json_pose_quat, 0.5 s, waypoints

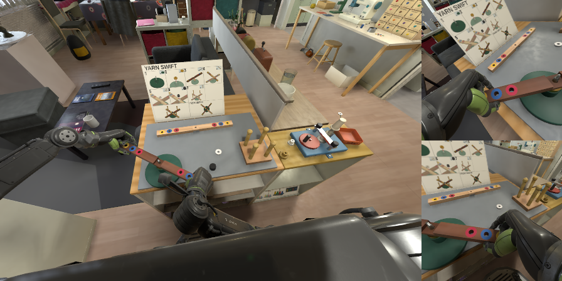R 315 31 96, 36 36 -86, 70 -71 0, 16, tips 16 26 124, 17 69 125, 6 45 63, -10 43 56, -22 42 51. L 495 291 98, -14 -31 -94, -90 43 -1, 16, tips 16 -26 124, 16 -69 125, 6 -45 63, -10 -42 56, -22 -42 51. Head -9 53. Camera 95 -8 624, 59 -9 -80, -15 -99 0
{"right": {"position": [0.315, 0.031, 0.096], "rotation": [0.100, -0.893, -0.364, -0.245], "gripper": 0.016, "thumb": [0.016, 0.026, 0.124], "index": [0.017, 0.069, 0.125], "middle": [0.006, 0.045, 0.063], "ring": [-0.010, 0.043, 0.056], "little": [-0.022, 0.042, 0.051]}, "left": {"position": [0.495, 0.291, 0.098], "rotation": [0.145, 0.527, -0.832, 0.096], "gripper": 0.016, "thumb": [0.016, -0.026, 0.124], "index": [0.016, -0.069, 0.125], "middle": [0.006, -0.045, 0.063], "ring": [-0.010, -0.042, 0.056], "little": [-0.022, -0.042, 0.051]}, "head": [-0.154, 0.926]}

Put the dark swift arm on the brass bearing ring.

{"right": {"position": [0.316, 0.032, 0.091], "rotation": [0.101, -0.894, -0.362, -0.245], "gripper": 0.002, "thumb": [0.017, 0.031, 0.123], "index": [0.017, 0.063, 0.124], "middle": [0.006, 0.045, 0.062], "ring": [-0.011, 0.043, 0.056], "little": [-0.021, 0.041, 0.051]}, "left": {"position": [0.496, 0.291, 0.092], "rotation": [0.140, 0.527, -0.833, 0.096], "gripper": 0.001, "thumb": [0.016, -0.031, 0.123], "index": [0.016, -0.063, 0.124], "ring": [-0.011, -0.042, 0.057], "little": [-0.021, -0.042, 0.050]}}
